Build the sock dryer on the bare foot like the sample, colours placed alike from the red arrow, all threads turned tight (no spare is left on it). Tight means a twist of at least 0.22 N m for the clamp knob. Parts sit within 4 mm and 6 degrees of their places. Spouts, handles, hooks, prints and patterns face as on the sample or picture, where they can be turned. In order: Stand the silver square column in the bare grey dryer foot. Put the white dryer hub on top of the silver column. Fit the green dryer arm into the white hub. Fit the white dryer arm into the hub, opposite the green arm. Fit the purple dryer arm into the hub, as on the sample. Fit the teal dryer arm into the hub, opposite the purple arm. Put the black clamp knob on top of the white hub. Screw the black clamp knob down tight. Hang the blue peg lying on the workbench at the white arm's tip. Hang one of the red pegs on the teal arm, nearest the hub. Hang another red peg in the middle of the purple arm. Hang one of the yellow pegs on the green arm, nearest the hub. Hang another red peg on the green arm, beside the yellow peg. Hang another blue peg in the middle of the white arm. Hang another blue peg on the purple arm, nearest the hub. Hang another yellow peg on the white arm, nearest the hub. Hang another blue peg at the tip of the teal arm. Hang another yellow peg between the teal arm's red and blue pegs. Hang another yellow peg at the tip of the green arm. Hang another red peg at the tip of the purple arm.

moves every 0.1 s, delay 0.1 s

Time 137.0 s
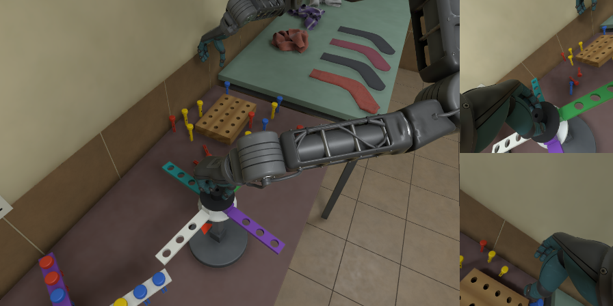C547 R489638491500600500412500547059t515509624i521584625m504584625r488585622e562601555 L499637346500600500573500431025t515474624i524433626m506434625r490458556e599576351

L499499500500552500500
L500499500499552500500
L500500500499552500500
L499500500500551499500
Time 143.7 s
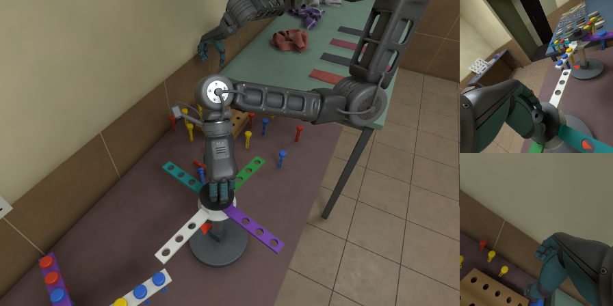C547 R489638491500600500412500547059t515509624i521584625m504584625r488585622e562601555 L499638346500600500491500600026t515475624i524434626m506433625r490460561e587604388

L501500500500551500500
L500500500500551500500m500508497r500499497
L500500500500551500500
L501500499501551500500
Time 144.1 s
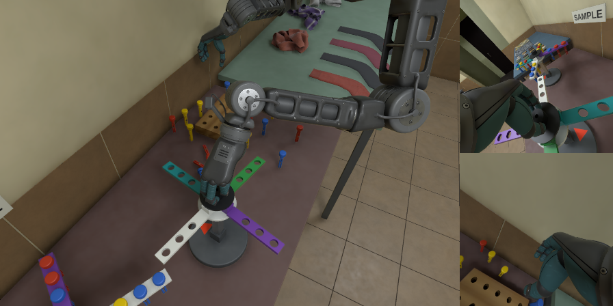C547 R489638491500600500412500547059t515509624i521584625m504584625r488585622e562601555 L499637347501600500557500582026t515475624i524434626m506433625r490459558e605597375

L501500499501551500500r500499499e526463456
L501500499501551500500
L500500499501551500500
L500500499501550501500r499499499
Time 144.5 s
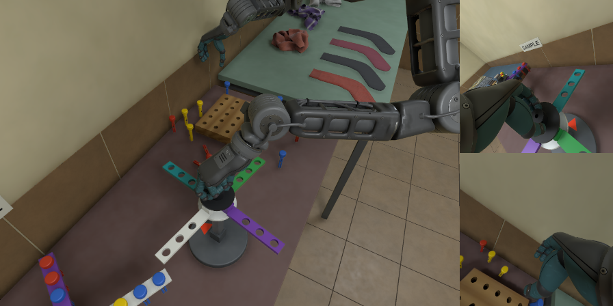C547 R489638491500600500412500547059t515509624i521584625m504584625r488585622e562601555 L499637347501600500597499526026t515475624i524434626m506433625r490458557e612582358

L500500499501548501500e487468471
L500500499501547500500e479473476
L500500498500547500500
L499500499500549500500
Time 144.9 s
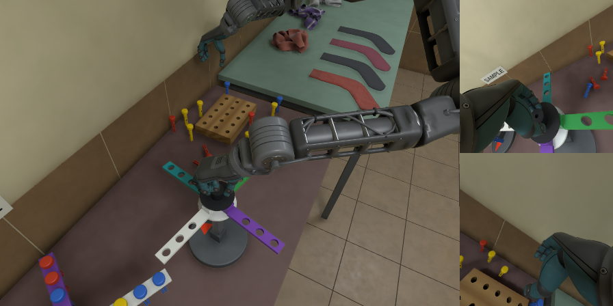C547 R489638491500600500412500547059t515509624i521584625m504584625r488585622e562601555 L499637346501600500592499462026t515475625i524434626m506433625r489457556e605572349

L499500500501550500500
L499500500501551500500
L499500500500551500500
L499500500500552499500
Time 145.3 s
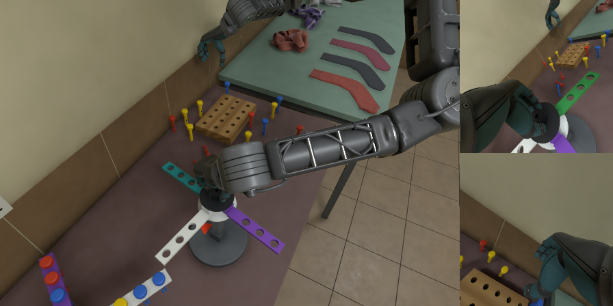C547 R489638491500600500412500547059t515509624i521584625m504584625r488585622e562601555 L499637346499600500547501412026t515475625i524434626m506433625r489457556e588574350

L499500500500552499500t500481495m500507498
L499500500500551499500
L500500500499549499500
L500500500499539499500
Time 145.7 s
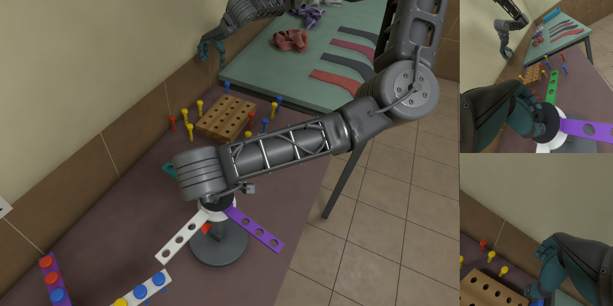C547 R489638491500600500412500547059t515509624i521584625m504584625r488585622e562601555 L499637346499600501479501402026t515475624i524434626m507433625r489457556e569572353

L500500500499522499500
L500500500
L500500500499502500500
hold
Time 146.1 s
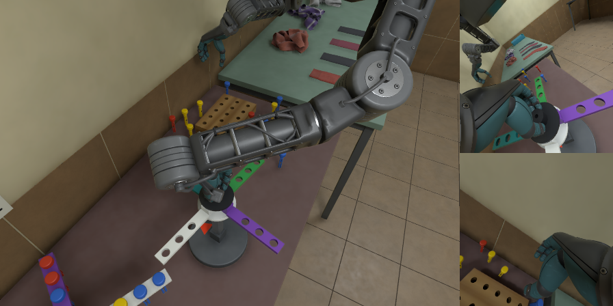C547 R489638491500600500412500547059t515509624i521584625m504584625r488585622e562601555 L499637346500600500453500412026t514475624i524434626m507433625r489457556e564571354

Lt501483495i499510497
hold
hold
Lt501481495i498510497
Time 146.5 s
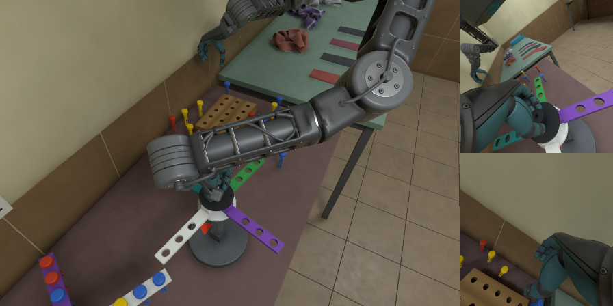C547 R489638491500600500412500547059t515509624i521584625m504584625r488585622e562601555 L499637346500600500452500412026t514475624i524434626m507433625r489457556e564571354

Lt501485497i499508498m499506498
Lt500495499i500503499m500502499
Lt500501500i500499500m500499500
Lt500503500i500497500m500497500
Lt500505500i500495500m500495500
Lt500506500i499491500m500493500r500502504
Lt501503500i499494500m500496500r501501505
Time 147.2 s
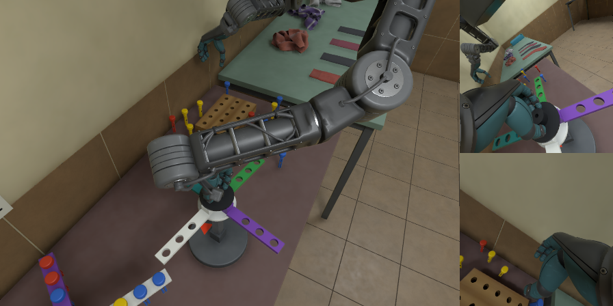C547 R489638491500600500412500547059t515509624i521584625m504584625r488585622e562601555 L499637346500600500452500412038t514480624i524428626m507427625r489458557e564571354

Lt501500500r501500506
L500500500500497500500r500501506
L500500500500479500500i500501500
L500500499500458500500r500501503e532506491
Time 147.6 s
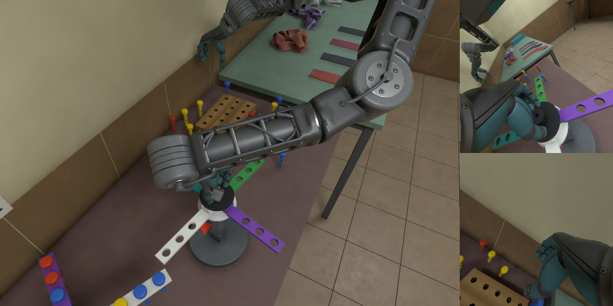C547 R489638491500600500412500547059t515509624i521584625m504584625r488585622e562601555 L499637346500600500461500408040t515481624i524425626m507426625r490459564e566571353

L502500499501447500500
L501500499501445500500
L500500500500445501500
L500500500500444501500
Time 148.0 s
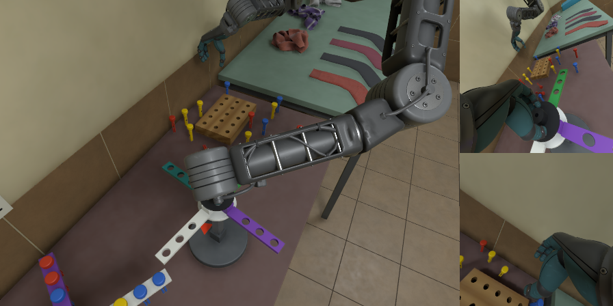C547 R489638491500600500412500547059t515509624i521584625m504584625r488585622e562601555 L499637346501600500534499406040t515481624i524426626m507426625r490460566e585575350

L501500500500444501500e555496494
L501500500500445501500
L500499501500447501500e542494500
L500499502501449501500e534511513
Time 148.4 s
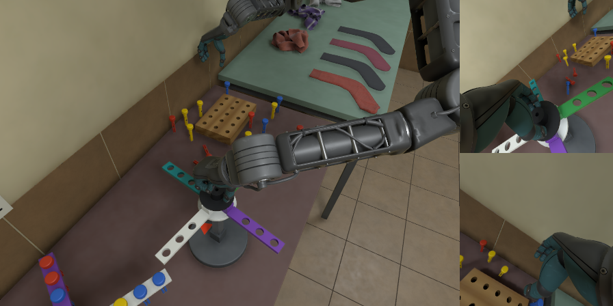C547 R489638491500600500412500547059t515509624i521584625m504584625r488585622e562601555 L499637345501600499589499454040t515481624i524426626m507426625r490459566e605573349

L499500502501451501500e526528526
L500501501500452501500e518534531
L500501500499450500500
L500500500499448500500
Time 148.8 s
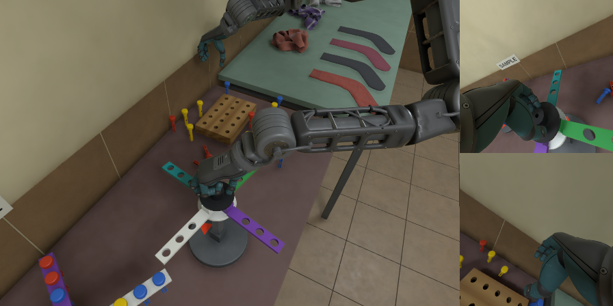C547 R489638491500600500412500547059t515509624i521584625m504584625r488585622e562601555 L499637346501600501598499520040t515481624i524426626m507426625r490459566e612584360

L500500500499446500500
L500501501499445500500
L500500501499444500500
L499500501500444500500
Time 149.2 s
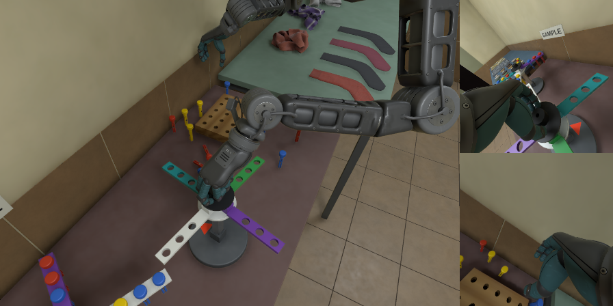C547 R489638491500600500412500547059t515509624i521584625m504584625r488585622e562601555 L499638346500600501559499581040t515481624i524426626m507426625r490459566e604599376

L499500501500445499500
L499501501500445499500
L499500502499457499500
L499500502499477499500
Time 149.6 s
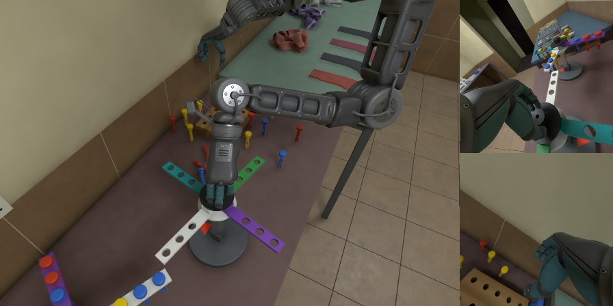C547 R489638491500600500412500547059t515509624i521584625m504584625r488585622e562601555 L499638346499600501491499600040t515480624i524426626m507426625r490459566e586605390

hold
L500500501500499499500
Lt500495500i500507500m500505500
L499500501
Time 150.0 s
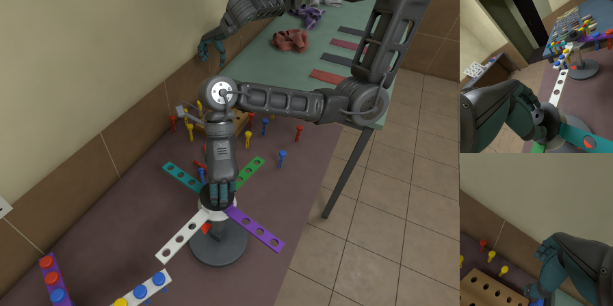C547 R489638491500600500412500547059t515509624i521584625m504584625r488585622e562601555 L499638347500600500485500599037t515479624i524428626m507427625r490459566e583605391

Lt500495500i500508499m500505500
Lt500496500m500505500
L500500500t500499500m500501500
Lt500493498i499504499m500502499
Lt501487497i499507499m499505498r500500497
Lt501483496i499509498m499507498
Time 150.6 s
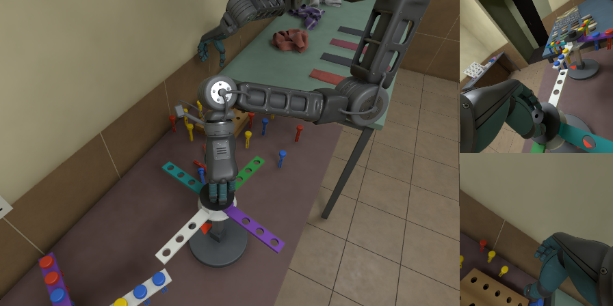C547 R489638491500600500412500547059t515509624i521584625m504584625r488585622e562601555 L499638346500600500485500599027t515475624i524433626m506432625r490459565e583605391

L500500500500511500500m500507497r500500497
L500500499500531500500t501483495i499511497m500508497r500500497e532496480
L501500499500548500500t501483495
L502500499500554500500t501484496i498510497m500507498r500500497
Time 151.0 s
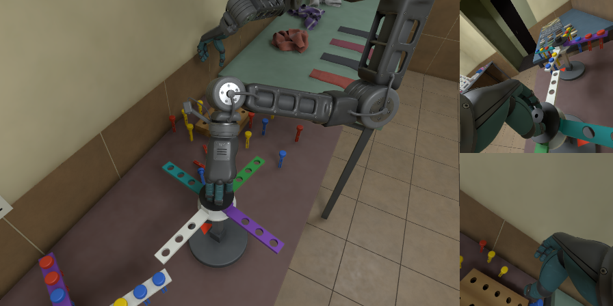C547 R489638491500600500412500547059t515509624i521584625m504584625r488585622e562601555 L499638346501600500521500598025t515474624i525434626m506433625r490459561e593603385

L501500500500555500500t501483495i498511497r500499497
L500500500501556500500t501481495m500508498
L500500500501556500500m500508497r500499498e532464453
L500500499501555500500r500499498
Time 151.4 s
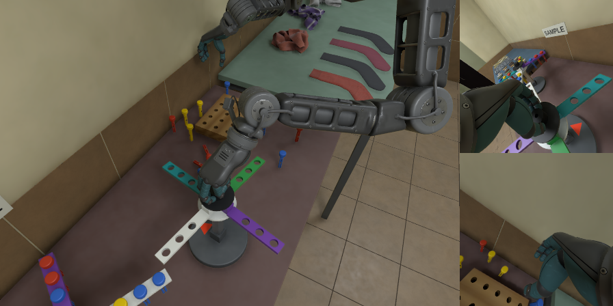C547 R489638491500600500412500547059t515509624i521584625m504584625r488585622e562601555 L499638347501600500582499557025t515474624i524434626m506433625r490458558e609593370

L501500499500553500500
L501500499501551501500
L500500499501549501500
L499500499501549500500e480471473
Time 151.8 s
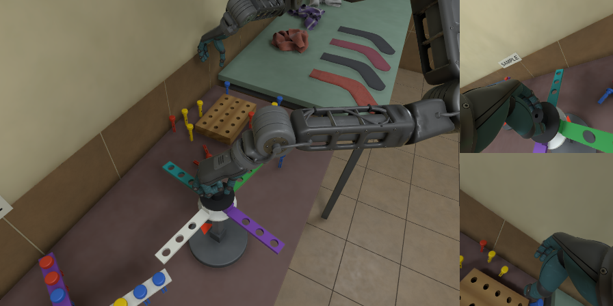C547 R489638491500600500412500547059t515509624i521584625m504584625r488585622e562601555 L499637346501600500599499490025t515474624i524434626m506433625r490458556e611579354

L499500499500550500500
L500500498500552500500
L500500500501554500500
L499500501501555499500
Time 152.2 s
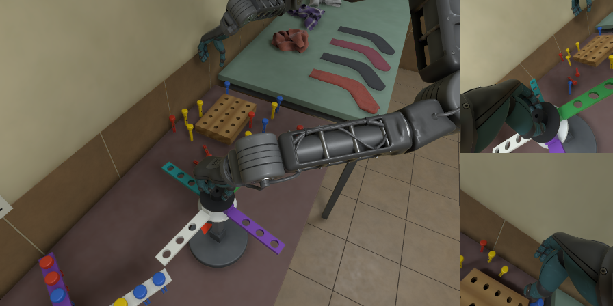C547 R489638491500600500412500547059t515509624i521584625m504584625r488585622e562601555 L499637346500600499569500428025t515474624i524434626m506433625r490458556e598575350

L499500500501555499500
L499500501500556499500
L500500501500556500500
L500500501500554499500
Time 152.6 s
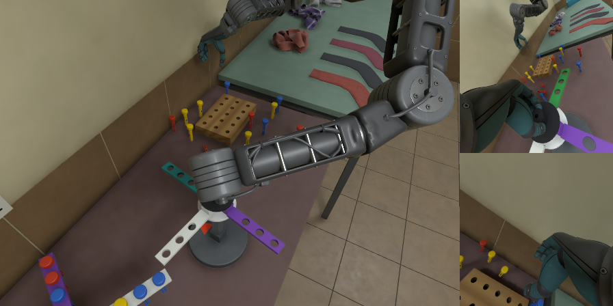C547 R489638491500600500412500547059t515509624i521584625m504584625r488585622e562601555 L499638346499600500501500400025t515474624i524434626m506433625r490458556e576574352

L500499500500550499500
L499499500499533499500
L499499500499516499500
Lt501487497i498509498m500505499r500499499
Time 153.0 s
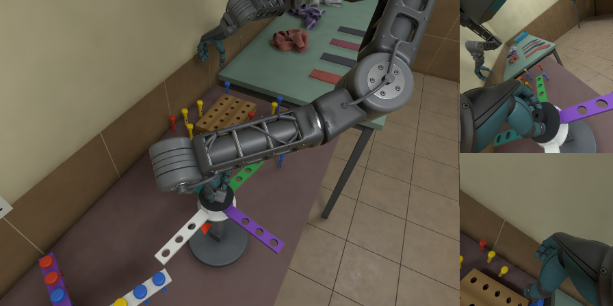C547 R489638491500600500412500547059t515509624i521584625m504584625r488585622e562601555 L499638346500600500454500411025t515474624i524434626m506433625r490458556e565571354

L500499500500501500500
hold
L500500499
hold
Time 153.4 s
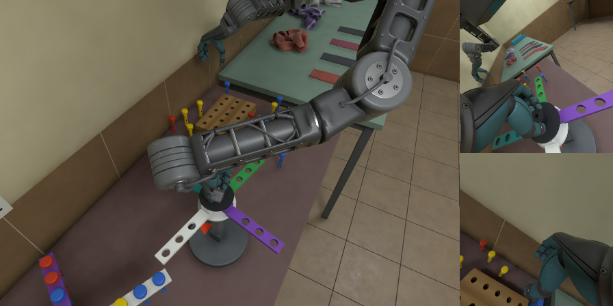C547 R489638491500600500412500547059t515509624i521584625m504584625r488585622e562601555 L499638346500600500454500411026t515475624i524434626m506433625r490457555e564571354

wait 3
Lt501490498i499506498m500504499
Lt500497499i500502499m500501499
Lt500501500i500499500m500499500
Lt500503500i500497500m500497500
Lt500505500i500495500m500495500
Lt500506500i499491500m500493500r500502504
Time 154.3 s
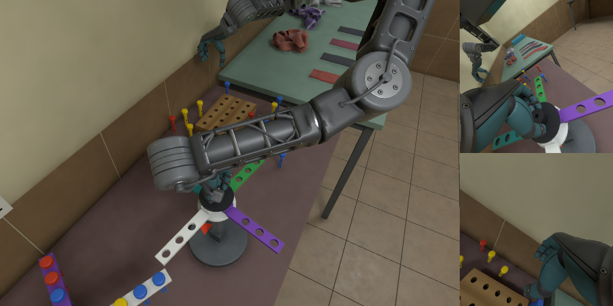C547 R489638491500600500412500547059t515509624i521584625m504584625r488585622e562601555 L499638346500600500454500411031t515477624i524432626m506430625r490457555e564571354

Lt500503500i499494500m500496500r500503506
Lr500503507
L500500500500497500500t500499500i500501500r500501506
L500500500500479500500r500500504e515501494
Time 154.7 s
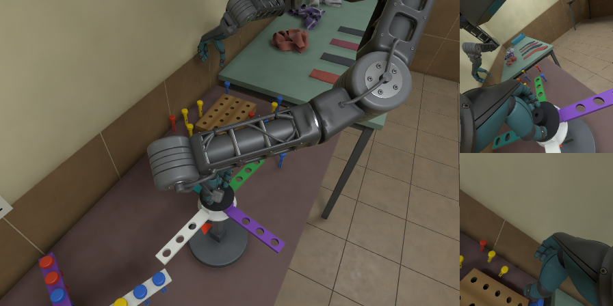C547 R489638491500600500412500547059t515509624i521584625m504584625r488585622e562601555 L499638346500600500454500411041t515481624i523425626m506425625r490460562e564571354

L501500500500460500500r500500503
L502500499500448500500
L501500500500446500500r500500501
L500500501501446501500
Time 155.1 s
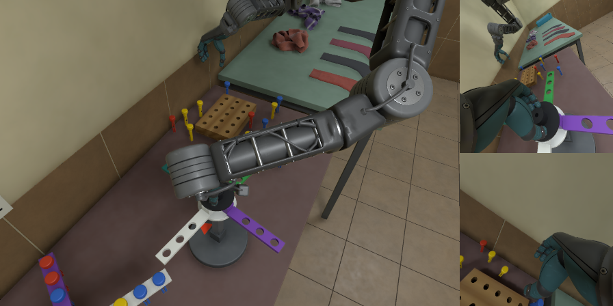C547 R489638491500600500412500547059t515509624i521584625m504584625r488585622e562601555 L499637346500600500506500400040t515481624i523426626m506425625r490460566e580574351

L501500500501446501500
L501500500500446501500e554497495
L500500500500446500500
L500500501500447501500e543496501
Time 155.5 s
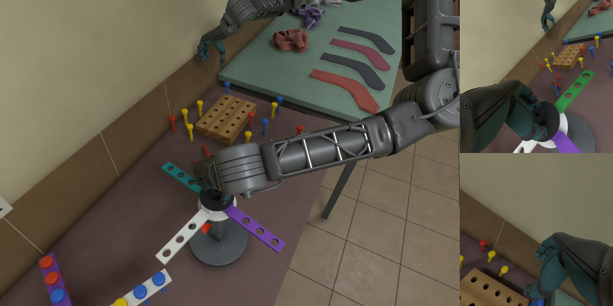C547 R489638491500600500412500547059t515509624i521584625m504584625r488585622e562601555 L499637346501600500571499430040t515481624i523426626m506425625r490460566e600574349

L500500502500448501500e536513515
L500500502500449501500e528530528
L500500501500450501500e519534533
L500500499500449501500
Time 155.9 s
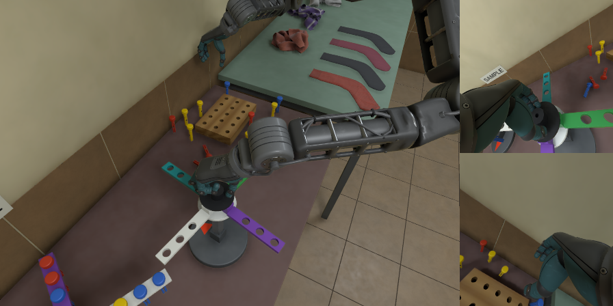C547 R489638491500600500412500547059t515509624i521584625m504584625r488585622e562601555 L499637346501600500600499494040t515481624i523426626m506425625r490460566e611582358

L500500499499448501500
L499501500499447500500
L499501501500446500500
L500500501500446500500
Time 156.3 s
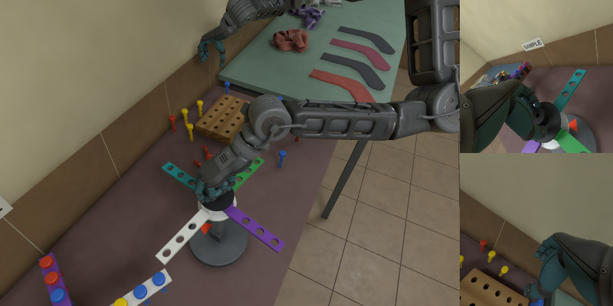C547 R489638491500600500412500547059t515509624i521584625m504584625r488585622e562601555 L499638346500600501580499560040t515481624i523426626m506425625r490460566e608596374

L500500501499446499500
L500501501499446499500
L498500501500446499500
L499500502500461499500
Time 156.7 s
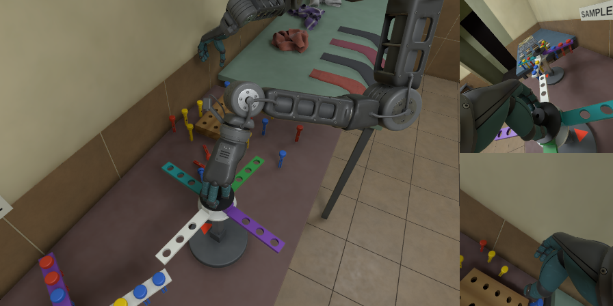C547 R489638491500600500412500547059t515509624i521584625m504584625r488585622e562601555 L499638346499600500518500598040t515481624i523426626m506425625r490460566e590605390

L499500502499481499500
L501501501
Lt500497500i500504500m500503500
Lt500495500i500507500m500505500
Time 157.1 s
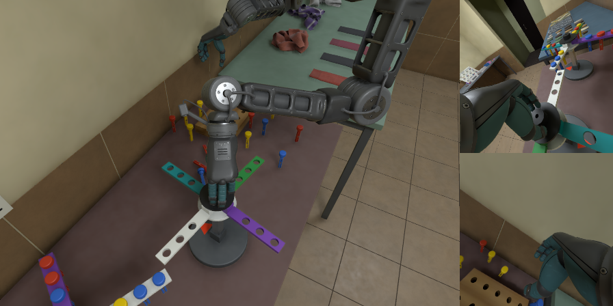C547 R489638491500600500412500547059t515509624i521584625m504584625r488585622e562601555 L499638346500600500492500600039t515480624i523426626m506426625r490460566e585605392

Lt500495500i500507500m500505500
Lt500495500i500506500m500505500
Lt500499500i500502500m500505500
Lt500496499i500504499m500501499
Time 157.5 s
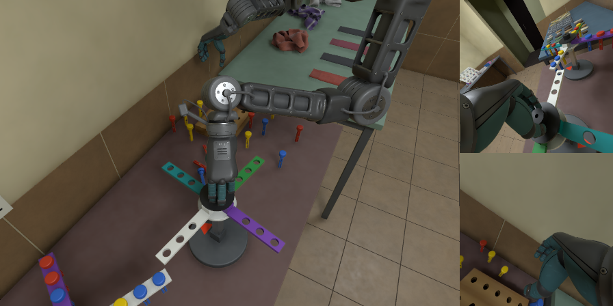C547 R489638491500600500412500547059t515509624i521584625m504584625r488585622e562601555 L499638346500600500492500600029t515476625i524433626m506432626r490460566e585605392

Lt500490498i499507498m500503499r500499498
Lt501486497i499508498m500504498r500500497
Lr500500497
L500500500501515500500t501486497i499509498m500506498r500500497e515498489
L500500499501535500500r500500497
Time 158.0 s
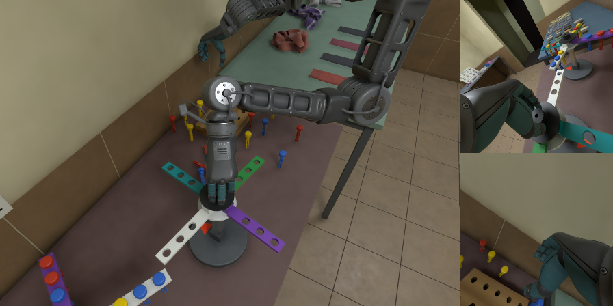C547 R489638491500600500412500547059t515509624i521584625m504584625r488585622e562601555 L499638347500600500498500600026t515475624i524434626m506433625r490460562e586605391

L502500498500549500500t501485496i499510497r500500497
L501500500500553500500t501483495i498511497m499507498r500500497e548483463
L500500501500554500500t501481495r500499497
L500500500500555500500i498511497m500508498
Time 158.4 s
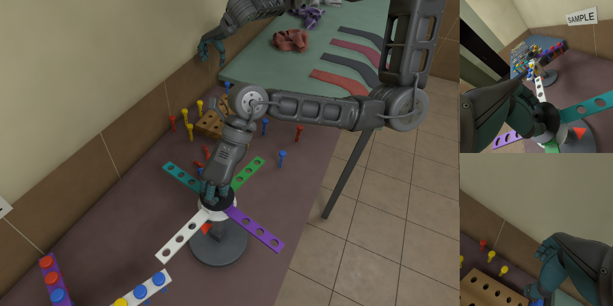C547 R489638491500600500412500547059t515509624i521584625m504584625r488585622e562601555 L499638346501600500563499578025t516475624i524434626m506434625r490459558e604599378

L501500499501554500500r500499498
L501500499501554500500r500499498
L501500499501552501500
L500500499501549501500
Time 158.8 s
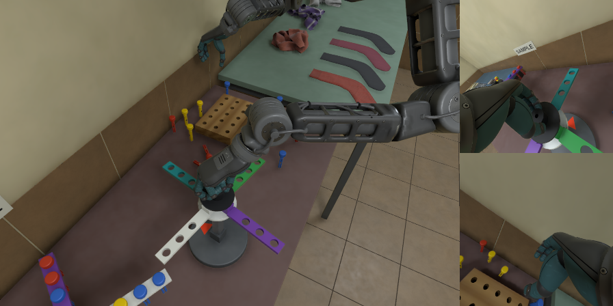C547 R489638491500600500412500547059t515509624i521584625m504584625r488585622e562601555 L499638346501600500599499516025t516475624i524434626m506434625r490458556e612585360

L500500500501549500500
L499500500501551500500e476473474
L500500499500553500500
L500500498500554500500t500482495m500506497r500499500
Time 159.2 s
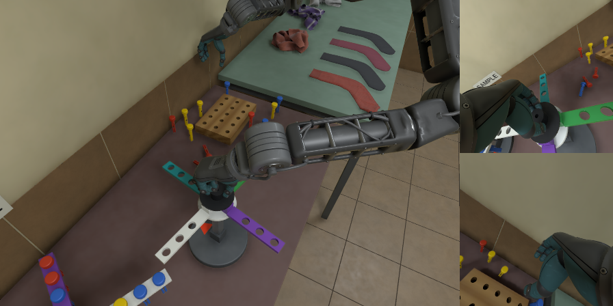C547 R489638491500600500412500547059t515509624i521584625m504584625r488585622e562601555 L499638346501600499587499450026t516475624i524434626m506434625r490458556e604575350

L499500501501555500500
L499500501501554500500
L500500500500554500500
L500500500500554499500
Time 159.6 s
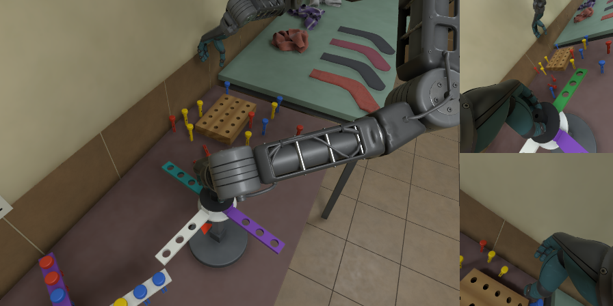C547 R489638491500600500412500547059t515509624i521584625m504584625r488585622e562601555 L499638346499600500530501405026t515475624i524434626m506433625r490457556e585575351

L499500500499553499500t501481495m500507498
L499499500499552499500
L500499500500543499500
L499499500500525499500
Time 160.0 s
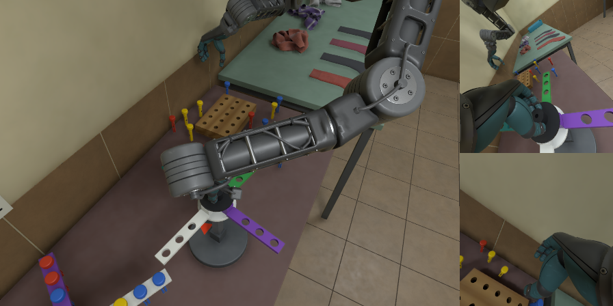C547 R489638491500600500412500547059t515509624i521584625m504584625r488585622e562601555 L499638346499600501462501407026t515474624i524434626m507433625r490457556e566572354

L500500499499510499500t501484496i499510497m499506498
Lt500487497i499509498m500505499
hold
hold
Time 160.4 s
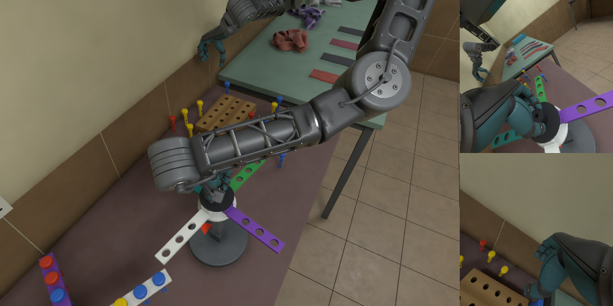C547 R489638491500600500412500547059t515509624i521584625m504584625r488585622e562601555 L499638346500600500454501411026t515475624i524434626m506433625r490457556e564571354

Li498509497m500505498
Lt500488497m500504498
Li499508497
Lt501487497i499508498
Lt501486497i499509498m500505499
Lt501488497i499507498m500504499
Lt500496499i499503499m500502499
Lt500501500i500499500m500499500
Lt500503500i500497500m500497500
Lt500505500i500495500m500495500
Lt500506500i500492500m500493500r500502504
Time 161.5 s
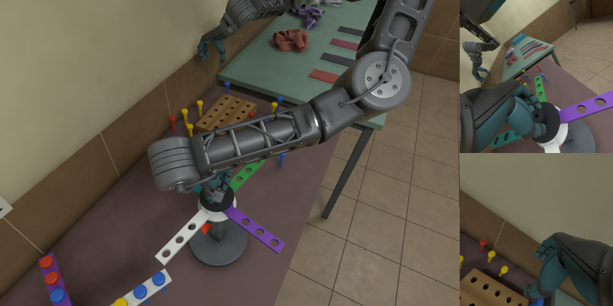C547 R489638491500600500412500547059t515509624i521584625m504584625r488585622e562601555 L499638346500600500455500411031t515477625i524432626m507431625r490457556e564571354

Lt500503500i500495500m500496500r500503506
Lr500503507
L500500501500498500500r500501506
L500500501500482501500i499500500
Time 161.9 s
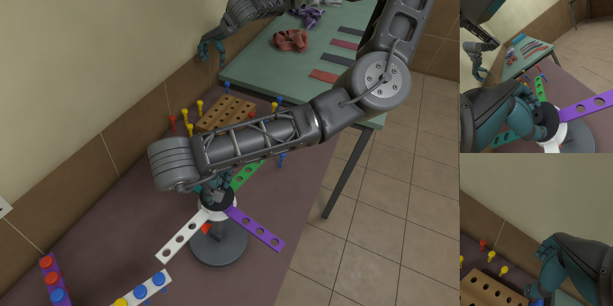C547 R489638491500600500412500547059t515509624i521584625m504584625r488585622e562601555 L499638346500600500455500411040t515481624i524426626m507426625r490460563e564571354

L500500500500462501500e531507491
L502500499500450500500r500500501
L501499499501447500500
L500500500501447500500
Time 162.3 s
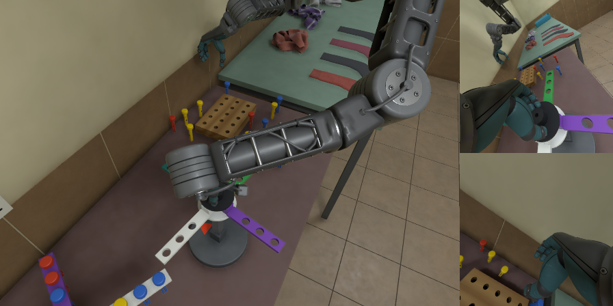C547 R489638491500600500412500547059t515509624i521584625m504584625r488585622e562601555 L499638346500600499504499400040t515481624i523426626m507426625r490460565e579575351

L501500500500447501500
L501500500500447501500e553499495
L501500500500447501500
L500500500501448501500
